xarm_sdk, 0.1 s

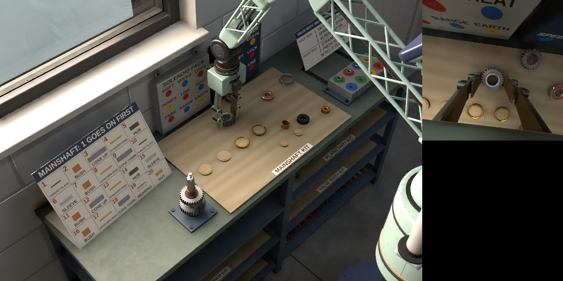R 834 92 42, 0 0 -100, 0 -100 0, 68. Camera -238 1136 1531, 50 -45 -74, -68 -73 -2
arm.set_servo_cartesian([834.3, 92.2, 41.6, 179.9, -0.1, 0.0])
arm.set_gripper_position(328)

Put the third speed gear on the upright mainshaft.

arm.set_servo_cartesian([826.8, 105.8, 76.6, 179.9, -0.2, -0.1])
arm.set_gripper_position(281)
